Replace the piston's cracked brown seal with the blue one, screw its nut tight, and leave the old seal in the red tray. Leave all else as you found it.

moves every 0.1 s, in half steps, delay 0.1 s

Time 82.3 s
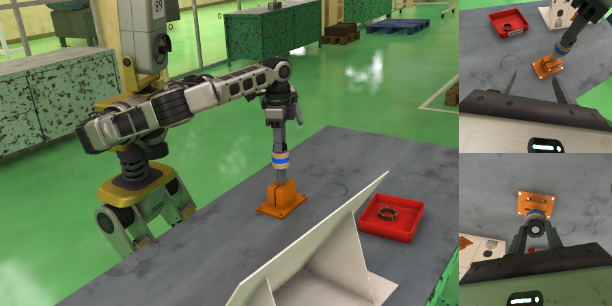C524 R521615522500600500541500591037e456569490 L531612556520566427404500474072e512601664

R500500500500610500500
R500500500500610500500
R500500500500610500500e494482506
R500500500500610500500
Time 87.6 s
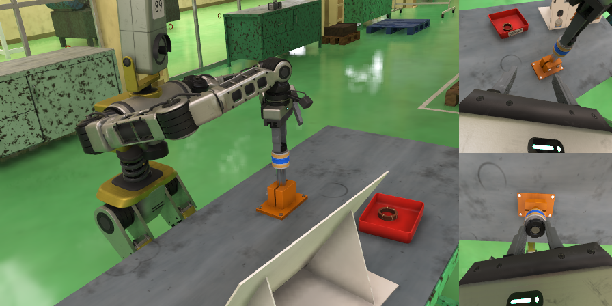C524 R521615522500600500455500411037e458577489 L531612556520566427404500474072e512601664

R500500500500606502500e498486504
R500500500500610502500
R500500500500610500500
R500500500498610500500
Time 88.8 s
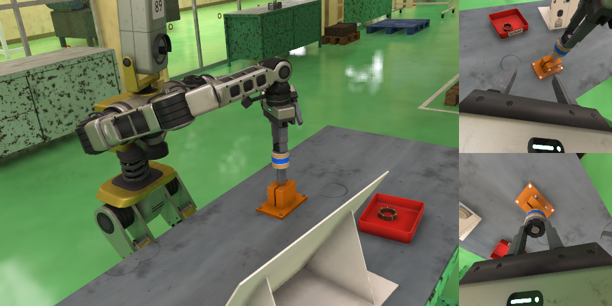C524 R521615522500600500479500598037e457571490 L531612556520566427404500474072e512601664

R500500500500610500500
R500500500500610500500
R500500500500610500500
R500500500500610500500
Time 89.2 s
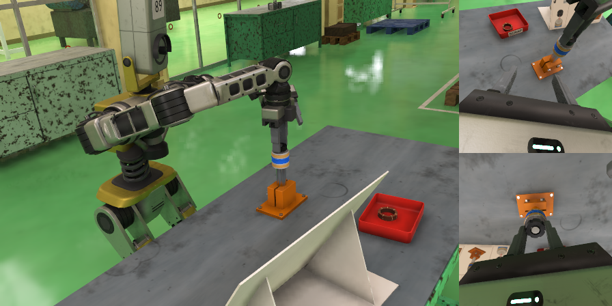C524 R521615522500600500567500574037e456569490 L531612556520566427404500474072e512601664

R500500500500610500500
R500500500500610500500e494482506
R500500500500610500500
R500500500500610500500
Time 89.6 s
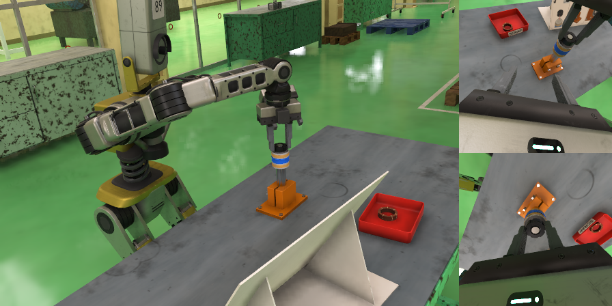C524 R521615522500600500600500500037e455565492 L531612557520566427404500474072e512601664

R500500500500610500500 L500500500
R500500500500602500500
R500500500500564500500
R500500500500522500500
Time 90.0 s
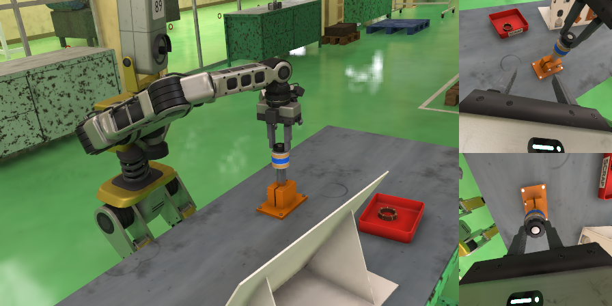C524 R521615522500600500577500437037e455563493 L531612557520566427404500474072e512601664

hold
hold
R500500500500500500510
hold
hold
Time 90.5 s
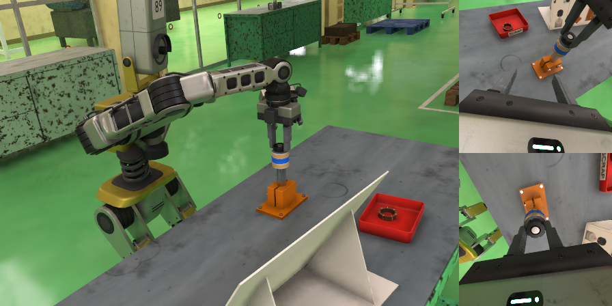C524 R521615522500600500576500435039e455563493 L531612557520566427404500474072e512601664

hold
R500500500500474500500
R500500500500430500500
R500500500500402500500
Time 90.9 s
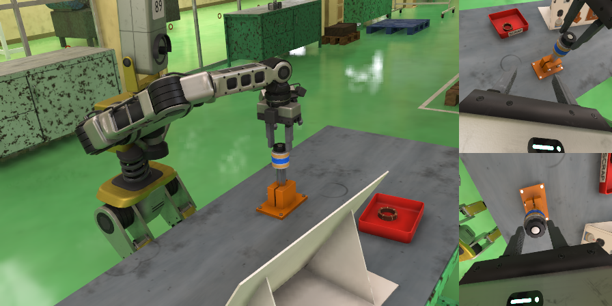C524 R521615522500600500581500442047e455563492 L531612557520566427404500474072e512601664

R500500500500392500500
R500500500500390500500
R500500500500390500500
R500502500500390500500
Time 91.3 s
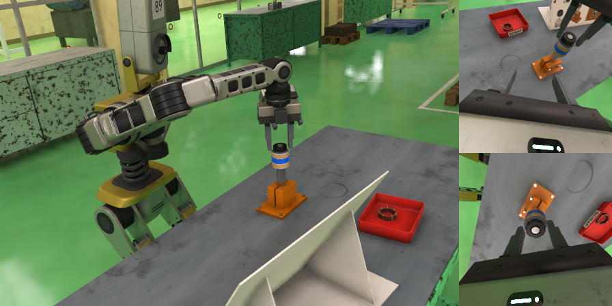C524 R521615522500600500596500526047e456567491 L531612557520566427404500474072e512601664

R500500500500390500500
R500500500500390500500
R500500498500390500500
R500500498500390500500
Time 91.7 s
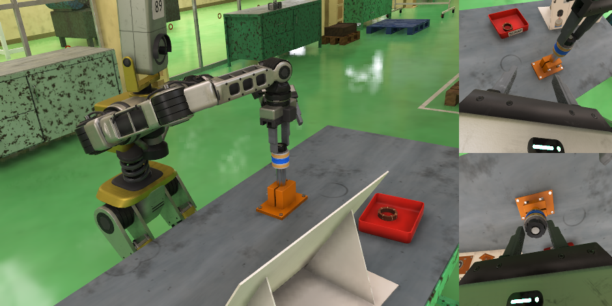C524 R521615522500600500554500584047e456569490 L531612557520566427404500474072e512601664

R500500500500392500500
R500500500500392500500
R500500500500390500500
R500500500502390500500
